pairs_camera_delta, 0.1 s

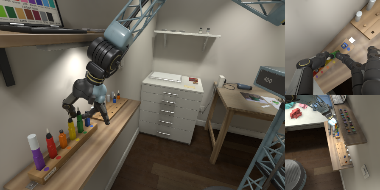R -253 77 582, -50 73 47, 81 19 55, 17, tips 0 -21 175, 30 112 168, 0 19 177, -30 113 166. Base. Camera 443, 7 -91 -41

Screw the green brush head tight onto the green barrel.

position x=+0 y=+0 z=+0 rotation rx=-7.8 ry=+11.1 rz=+7.5 grip=-15 thumb thumb_x=+0 thumb_y=+9 thumb_z=-3 index index_x=+0 index_y=-6 index_z=+4 middle middle_x=+0 middle_y=-14 middle_z=-5 ring ring_x=+0 ring_y=-8 ring_z=+5 | base forward=+0 left=+0 turn_left=+0.0
